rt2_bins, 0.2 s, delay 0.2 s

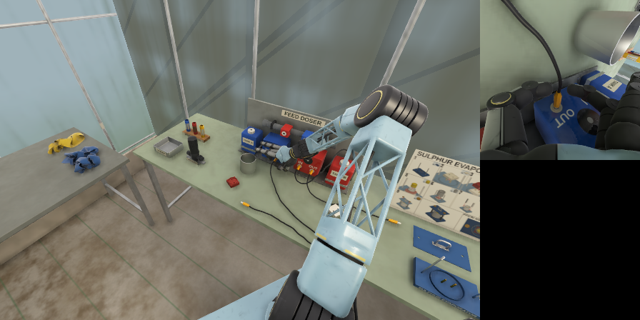R 773 -361 905, 62 24 -75, 59 49 64, 24, tips 0 -25 158, 30 125 157, 0 23 160, -30 123 158. Base. Head -23 41. Camera 18 170 1705, 70 -30 -65, -39 -92 0

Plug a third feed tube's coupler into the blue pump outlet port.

0 129 127 127 128 128 128 234 128 129 128 128 128 128 128 127 128 128 128 128 128 128 128 128 128
